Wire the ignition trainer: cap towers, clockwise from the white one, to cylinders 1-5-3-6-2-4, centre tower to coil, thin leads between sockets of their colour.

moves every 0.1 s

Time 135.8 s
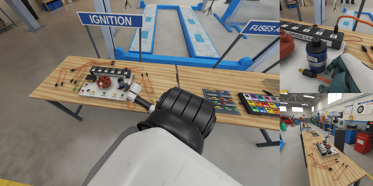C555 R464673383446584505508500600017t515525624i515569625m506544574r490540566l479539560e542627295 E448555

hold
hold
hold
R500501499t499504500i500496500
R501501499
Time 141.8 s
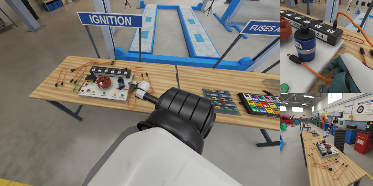C555 R478677383454588494489500599016t515525624i515569625m507543574r490540566l479539559e556620301 E448555

Ri500496500
Rt500503500i500496500
Rt500503500i500496500
Rt500503500i500496500
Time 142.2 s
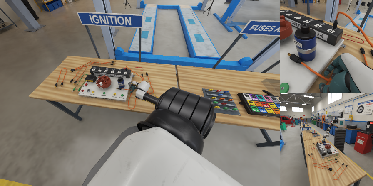C555 R478677382454588494489500599009t515530624i515564625m507543574r490540566l479539559e556620300 E448555

Rt500503500i500495500
Rt500503500i501495500
Rt500503500i501495500
Rt500503500i501495500
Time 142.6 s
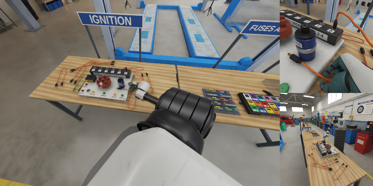C555 R478677382454588494489500599003t515533624i516558625m506543574r490540566l479539559e556620300 E448555

Rt500503500i500495500
Rt500499500i500495500
Ri501495500
Ri501495499
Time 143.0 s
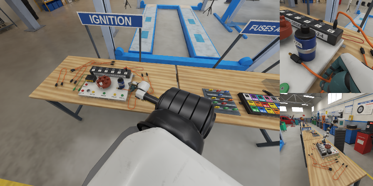C555 R478677382454588494489500599000t515534624i516553626m506543574r490540566l479539559e556620300 E448555

Ri501494498
Rt500504499
Rt501511497i502490496m500500498r500500498l500500498
R499499499t502519494i503483493m500500497r500500497
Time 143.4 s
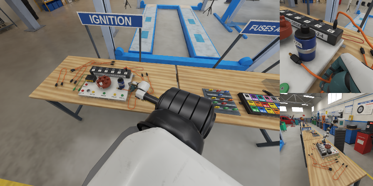C555 R478677382454588494489500599000t515534624i517550625m506543573r490540565l479539559e556620300 E448555

Rt502520493i503481492m500500497l501500497
Rm500500497r500500497
Rt502519493i503483492m500500497r500500497l501501497
Rt502522493i503481491m500500497
